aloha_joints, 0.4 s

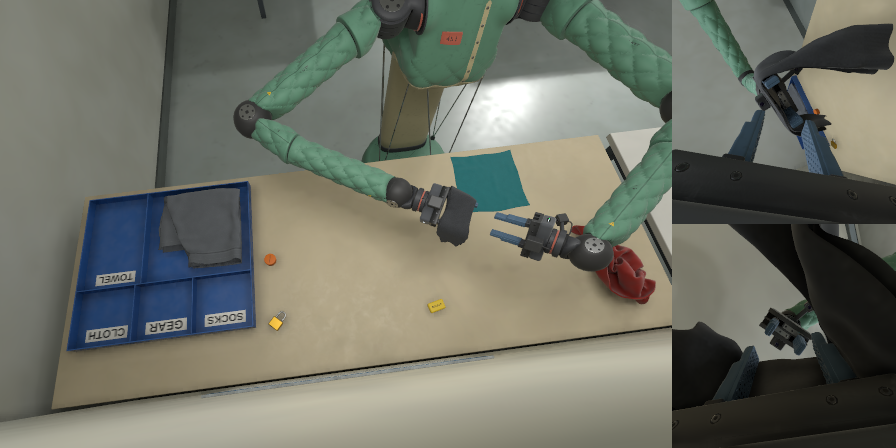R joints 65 62 -77 121 73 9 -163, 751 -131 336, 53 84 11, -83 49 26, 62. L joints 94 27 -98 79 -14 74 -28, 795 -74 362, -58 -75 -33, 54 -4 -84, 44. Torso joints 714. Base. Camera 1086 -523 1237, -37 3 -93, 13 99 -2
[1.634, 0.468, -1.717, 1.386, -0.249, 1.294, -0.493, 0.40, 1.135, 1.087, -1.348, 2.107, 1.281, 0.152, -2.853, 0.57, 0.714, 0.000, 0.000, 0.000]

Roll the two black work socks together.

[1.615, 0.480, -1.738, 1.415, -0.145, 1.214, -0.329, 0.40, 1.135, 1.087, -1.355, 2.104, 1.280, 0.159, -2.857, 0.57, 0.719, 0.000, 0.000, 0.000]
